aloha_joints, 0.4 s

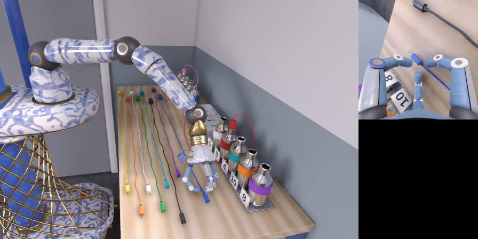R joints 24 75 -20 57 -28 34 -94, 565 -485 18, -1 -63 -78, 0 78 -63, 28, tips 0 -22 133, 19 11 132, -19 11 132. Torso joints 556. Base. Camera 320 -973 559, 25 85 -47, 97 -25 6
[0.414, 1.314, -0.341, 0.986, -0.496, 0.602, -1.643, 0.20, 0.000, -0.022, 0.133, 0.019, 0.011, 0.132, -0.019, 0.011, 0.132, 0.556, 0.000, 0.000, 0.000]

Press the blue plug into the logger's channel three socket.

[0.431, 1.350, -0.336, 0.943, -0.495, 0.603, -1.647, 0.12, 0.000, -0.015, 0.133, 0.015, 0.009, 0.132, -0.015, 0.009, 0.132, 0.556, 0.000, 0.000, 0.000]
